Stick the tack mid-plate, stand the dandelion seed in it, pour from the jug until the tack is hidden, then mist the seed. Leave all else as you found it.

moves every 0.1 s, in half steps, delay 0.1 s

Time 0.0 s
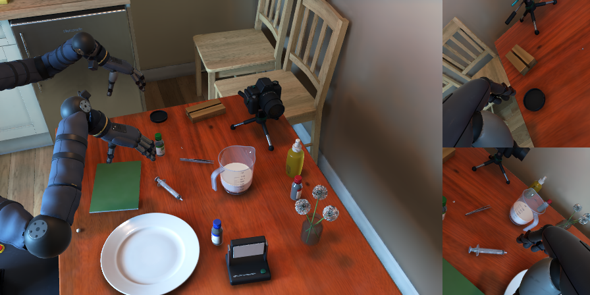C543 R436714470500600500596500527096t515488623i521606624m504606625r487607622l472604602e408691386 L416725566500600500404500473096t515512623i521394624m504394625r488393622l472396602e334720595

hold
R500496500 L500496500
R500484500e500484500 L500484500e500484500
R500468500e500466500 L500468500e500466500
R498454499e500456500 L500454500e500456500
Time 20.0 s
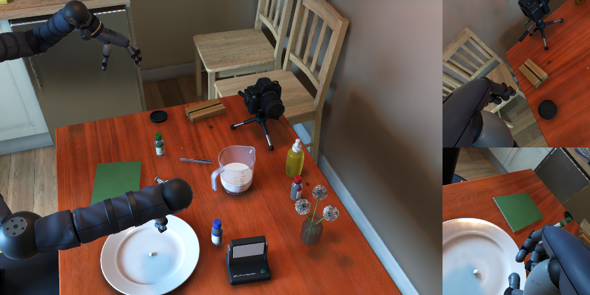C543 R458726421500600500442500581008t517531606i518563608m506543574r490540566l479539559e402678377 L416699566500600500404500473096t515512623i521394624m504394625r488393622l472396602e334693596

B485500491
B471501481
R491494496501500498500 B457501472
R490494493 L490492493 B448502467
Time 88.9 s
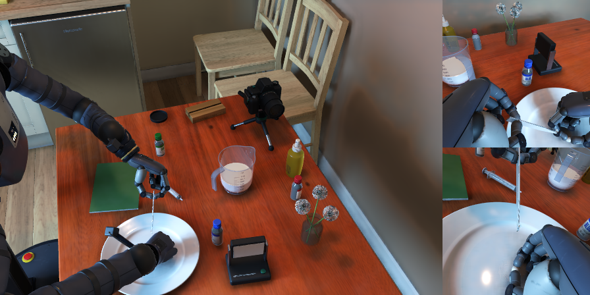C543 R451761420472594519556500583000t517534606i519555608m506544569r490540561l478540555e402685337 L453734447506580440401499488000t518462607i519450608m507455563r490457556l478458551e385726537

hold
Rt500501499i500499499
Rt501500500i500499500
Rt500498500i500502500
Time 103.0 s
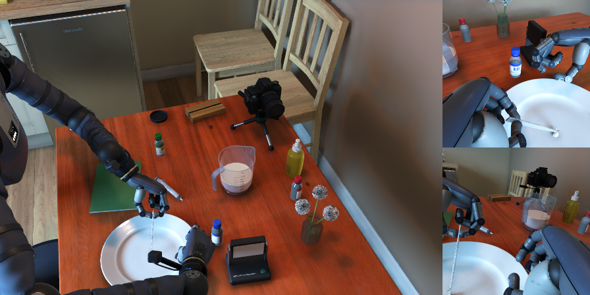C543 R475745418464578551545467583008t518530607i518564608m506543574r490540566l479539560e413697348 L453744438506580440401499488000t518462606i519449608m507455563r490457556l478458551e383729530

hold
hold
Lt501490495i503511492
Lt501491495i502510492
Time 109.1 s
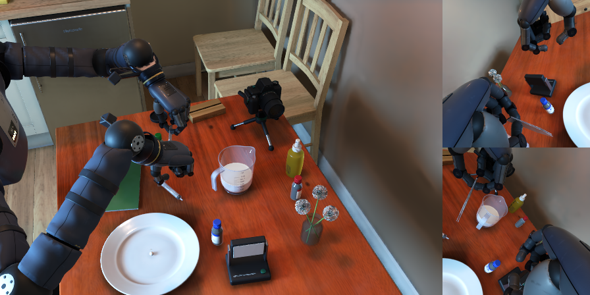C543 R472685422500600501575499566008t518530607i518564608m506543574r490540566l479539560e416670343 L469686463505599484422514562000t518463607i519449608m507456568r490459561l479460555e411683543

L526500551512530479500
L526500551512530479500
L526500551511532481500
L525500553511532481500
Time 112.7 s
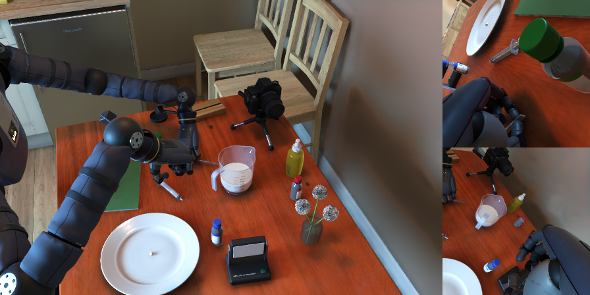C543 R472684422500600500575500566008t518530607i518564608m506543574r490540566l479539560e417670343 L474762512525597494520500598000t518463607i519449608m507456568r490459561l479460555e394707554

Lt500499500i500501500
Lt500501500i500499500
Lt500502500i500498500
Lt500504500i499496500
Lt500505500i499495500
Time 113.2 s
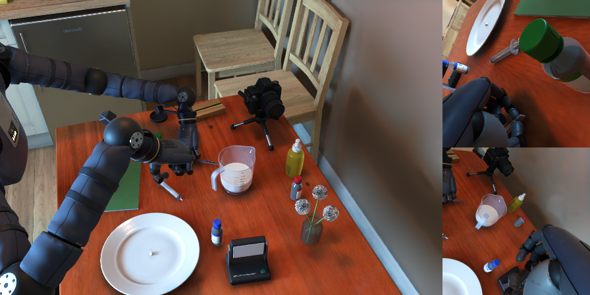C543 R472684422500600500575500566008t518530607i518564608m506543574r490540566l479539560e417670343 L474762512525597495520500598000t518464607i519448608m507456568r490459561l479460555e394707554

Lt500509499i498487500m500500502r500500502l500500502
Lt500509500i498487500m500501503r500501503
L500500500t500506500i499488500m500501504l500500503
Lt500498500i499493500m499500504r500500502
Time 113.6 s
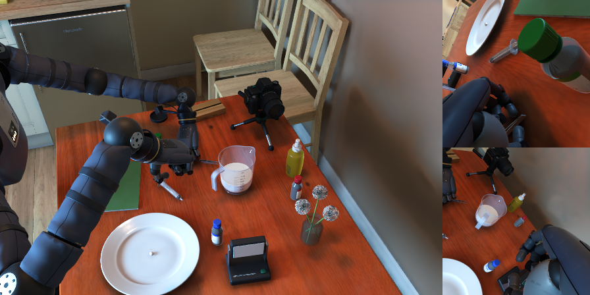C543 R472684422500600500575500566008t518530607i518564608m506543574r490540566l479539560e417670343 L474762512525597495520500598010t518472606i518438607m507457570r490459562l478461557e394707554

Lt500495500r500500502
Li500499501r500500502l501500501
Li500501501
Li500503501
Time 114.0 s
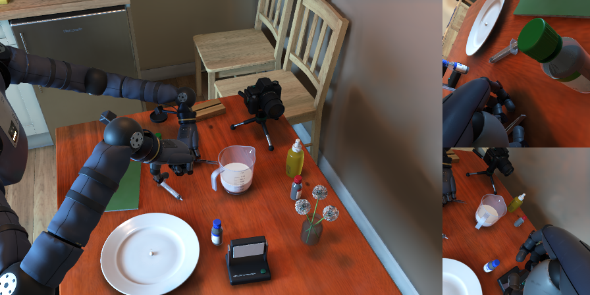C543 R472684422500600500575500566008t518530607i518564608m506543574r490540566l479539560e417670343 L474762512525597495520500598011t518470606i517431607m506457574r490460565l478461559e394707554

Li500504501l500500501
Li500504501
Li500504500
hold
Li500503500
hold
Li500502500
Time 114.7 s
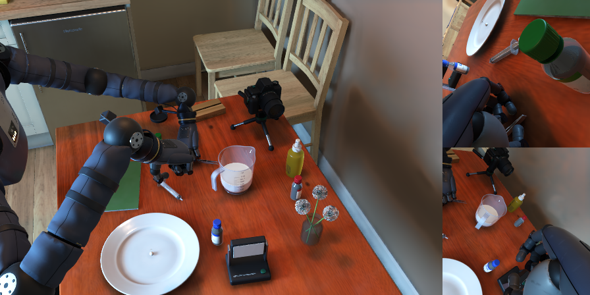C543 R472684422500600500575500566008t518530607i518564608m506543574r490540566l479539560e417670343 L474762512525597494520500598007t518469606i518437608m506457574r490460566l479461560e394707554

Li500502500
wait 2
L500496500
L500486500
L496460502i500500499
L492438502i500499499
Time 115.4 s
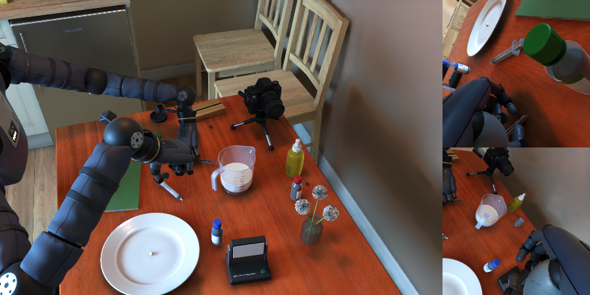C543 R472684422500600500575500566008t518530607i518564608m506543574r490540566l479539560e417670343 L473760512525597495520500598006t518469606i518438608m506457574r490460566l479461560e394707554

L489436502
L487448501
L493470503500500500500
hold
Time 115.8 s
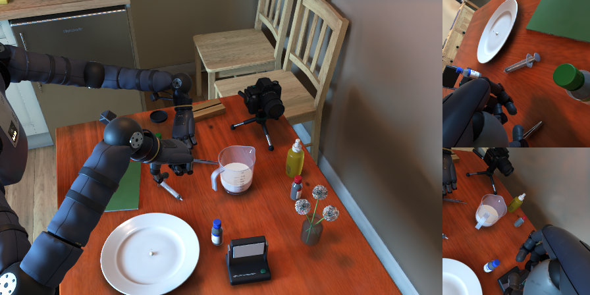C543 R472684422500600500575500566008t518530607i518564608m506543574r490540566l479539560e417670343 L471748513525597495520500598007t518469606i518437607m506457574r490460566l479461560e393704559

L500500500
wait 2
Rt500495505i499507504m500501505r500500501 L500500500
Rt500476515i497525510m499512524r499502514l501498505
Rt499452512i499549506m497546540r497525541l499506529
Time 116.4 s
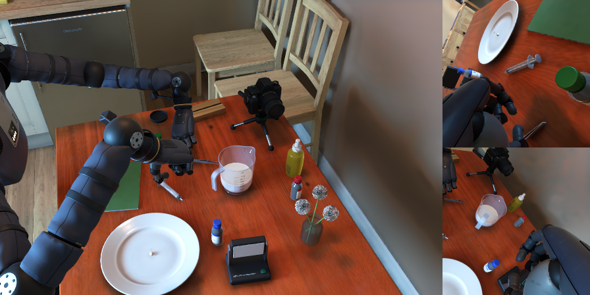C543 R472684422500600500575500566010t518529607i517565608m506543575r490540566l479539560e417670343 L471747513525597495520500598007t518469606i518437607m506457574r490460566l479461560e393704560

Rt497442496i504554496m497577530r494565545l494540545
Rt496459489i502539490m499576509r498585523l488577526
Rt497478487i504520491r500567499l492577499
Rt500493494r503527492l496549480
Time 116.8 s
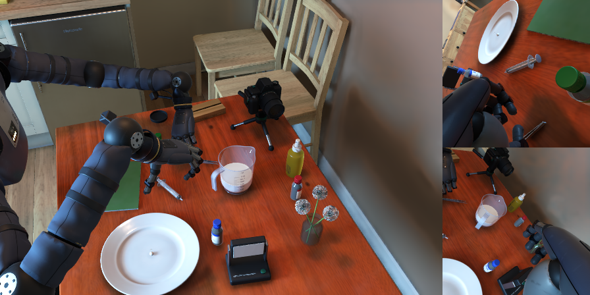C543 R472684422500600500575500566096t515472614i518623611m503613615r485596616l473574606e417670343 L471747513525597495520500598007t518469606i518437607m506457574r490460566l479461560e393704560

Rt501496496r501511494l501515488
R501500503t501502502i501496504m500496504r500499502l502502498 L499498502
R507506512500508500500t500505504 L494490508499494502500e492494516
R513512521502516501500i501495504m500495504l501499501 L487480515499484502500
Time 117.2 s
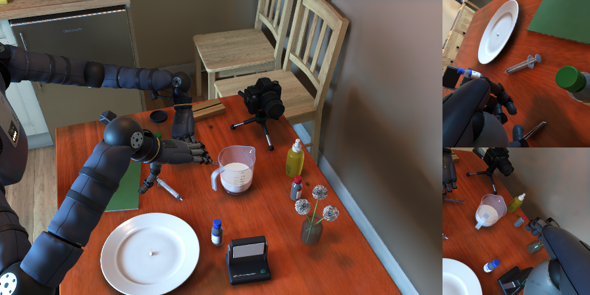C543 R472684422500600500575500566096t515464608i521629608m504630609r487628606l470622588e417670343 L471747513525597495520500598007t518469606i518437607m506457574r490460566l479461560e393704560

R520518535503526499500t500506503i500496502m500498500 L479466527498474503500
R526524547506534499500t500501500i500498501m500499501r500500501 L472456534497468505500
R529526551506538499500t500502501i500498502m500499501 L470450538496466507500
R529528551506538499500t500507504i500495503m500497502 L470452538496464507500
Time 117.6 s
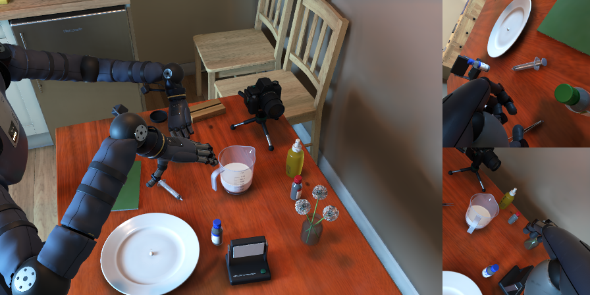C543 R476688429500600503586498551096t515471612i521623612m504625612r487625609l471621589e423673349 L467740518524597498503502600007t518469606i518437607m506457574r490460566l479461560e386703568

R531528550506538499500t500513507i500491504m500494502 L471452539497464505500
R530528549506538499500t500497499i500502499m500501500 L470452538497464505500
R530528549504538498500m500502499 L470452538496464507500
R529528551504538498500e539512560 L470452538496464507500
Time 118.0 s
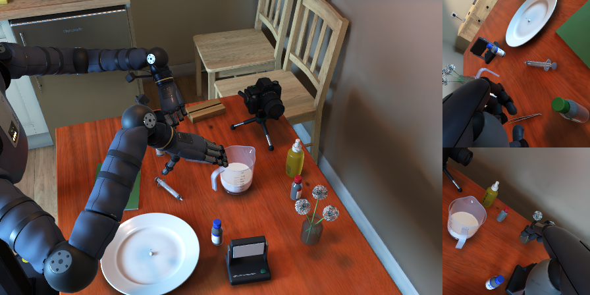C543 R483694440501600507597497524096t515479617i521617615m504621614r487625610l471621589e432677360 L460730526520598501476504597007t518469606i518437607m506457574r490460566l479461560e377700578

R529526551506540499500 L470452538497464505500
R529526551506538499500 L471452539497464505500
R530526549506538499500 L471450539496464507500
R530528549506538499500 L471450539496464507500
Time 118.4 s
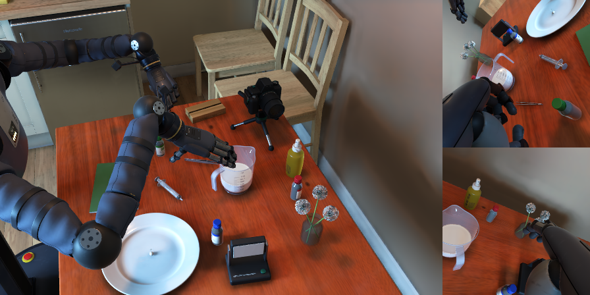C543 R489700452504599510600496496096t515469612i521624612m504624613r487625610l471621589e440680374 L453720534516599503451505587007t518469606i518437607m506457574r490460566l479461560e368696585

R529528551506538499500 L470452538497464505500
R529528551506538499500 L470452538497464505500e462466527
R530526549504538498500 L470452538496466507500
R530528549504538498500 L471450539496466507500
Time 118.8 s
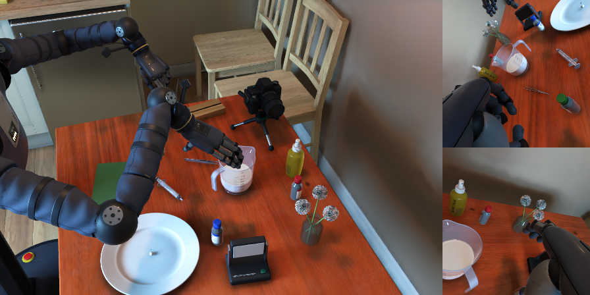C543 R495706463508599513594497467096t515469612i521624612m504624613r487625610l471621589e445683391 L447709543511599503429506570007t518469606i518437607m506457574r490460566l479461560e359690591

R529528551506538499500 L471450539497464505500
R529528551506538499500 L471452539497464505500
R529526551506538499500e501496585 L470452538497464505500
R528524548507536497500 L469450539497464508500
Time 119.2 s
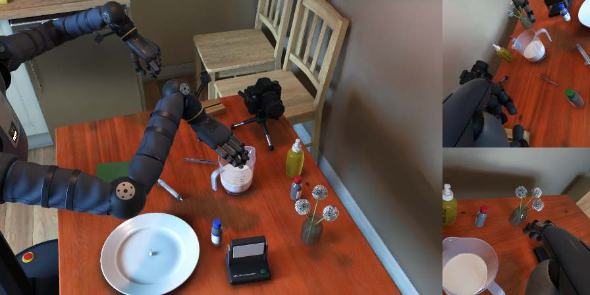C543 R502712474512598513581498441096t515469612i521624612m504624613r487625610l471621589e447685409 L440698551506600502413504549007t518469606i518437607m506457574r490460566l479461560e352683595

R522520539504530498500 L470450540497464508500
R515516527503522499500 L473452537497466505500
R508508513501512498500 L477462528498472503500
L482474519498480503500
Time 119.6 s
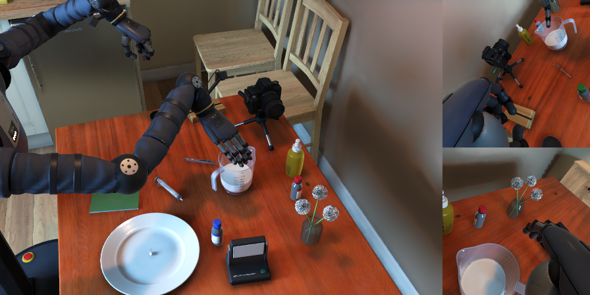C543 R507717482515598513566500425096t515469612i521624612m504624613r487625610l471621589e445684425 L434688559502600501403502524007t518469606i518437607m506457574r490460566l479461560e347677597

L492486509
R500500500
hold
hold
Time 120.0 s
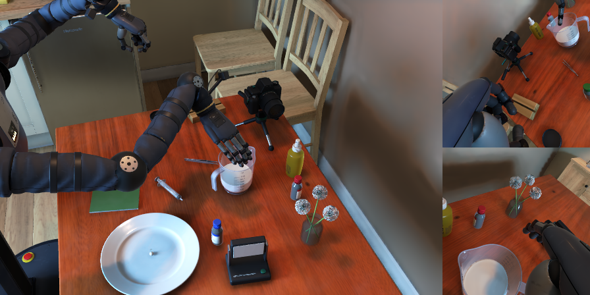C543 R507717483516598513564500423096t515469612i521624612m504624613r487625610l471621589e445684426 L431684562500600500401501515007t518469606i518437607m506457574r490460566l479461560e345675598

R508512506 L500500500
R518528510
R524544514
R523552516500502500500
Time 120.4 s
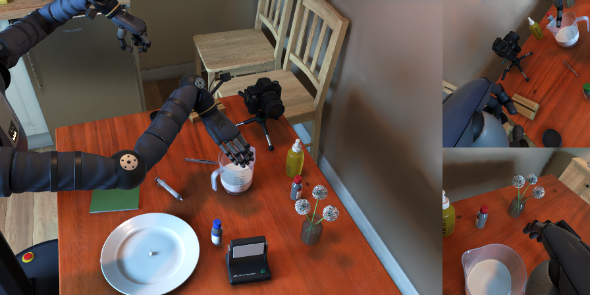C543 R509720484516598513564500424096t515469612i521624612m504624613r487625610l471621589e444684428 L431684562500600500401500515007t518469606i518437607m506457574r490460566l479461560e345675598

R514554512
R504548505
R500536500
R501524498
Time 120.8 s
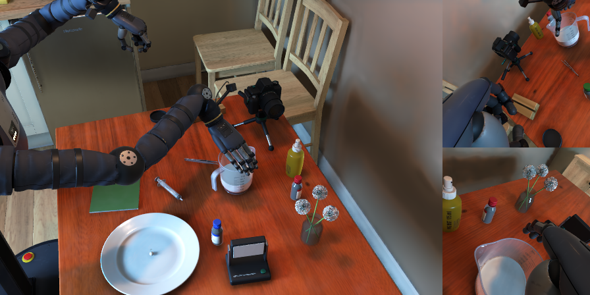C543 R512731487516598513564500423096t515469612i521624612m504624613r487625610l471621589e442687433 L431684562500600500401500515007t518469606i518437607m506457574r490460566l479461560e345675598

R500512500
R500504500
hold
hold
